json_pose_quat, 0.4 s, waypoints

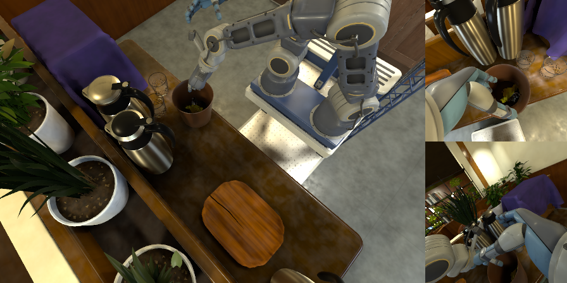R 392 -363 403, 79 60 -15, 60 -80 -2, 81, tips 13 -10 103, 18 89 104, 3 90 105, -11 90 102. L 500 -311 231, -24 -46 -85, -91 -20 37, 50, tips 13 4 105, 13 -79 107, 5 -37 62, -8 -34 56. Camera 797 112 877, -25 -29 -92, -71 70 -3
{"right": {"position": [0.392, -0.363, 0.403], "rotation": [0.215, -0.721, -0.234, -0.616], "gripper": 0.081, "thumb": [0.013, -0.010, 0.103], "index": [0.018, 0.089, 0.104], "middle": [0.003, 0.090, 0.105], "ring": [-0.011, 0.090, 0.102]}, "left": {"position": [0.500, -0.311, 0.231], "rotation": [0.267, 0.773, -0.575, 0.040], "gripper": 0.050, "thumb": [0.013, 0.004, 0.105], "index": [0.013, -0.079, 0.107], "middle": [0.005, -0.037, 0.062], "ring": [-0.008, -0.034, 0.056]}}

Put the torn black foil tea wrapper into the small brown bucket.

{"left": {"position": [0.462, -0.286, 0.275], "rotation": [0.274, 0.751, -0.594, 0.088], "index": [0.012, -0.083, 0.105], "middle": [0.005, -0.037, 0.061]}}
